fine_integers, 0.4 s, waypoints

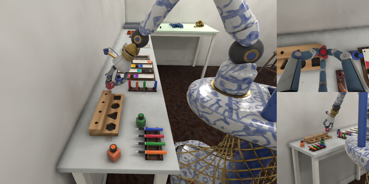R 590 170 102, 53 18 -83, -11 -95 -28, 29, tips 0 -19 145, 13 12 147, -26 16 146. Base. Camera 193 695 471, 35 -75 -56, -90 -43 2
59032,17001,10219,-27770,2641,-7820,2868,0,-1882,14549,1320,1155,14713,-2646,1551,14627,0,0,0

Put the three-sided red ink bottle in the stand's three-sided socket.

50298,27943,10366,-27451,-681,-7217,1416,0,-976,14122,368,-79,14069,-2717,1592,14679,-12,-10,-1
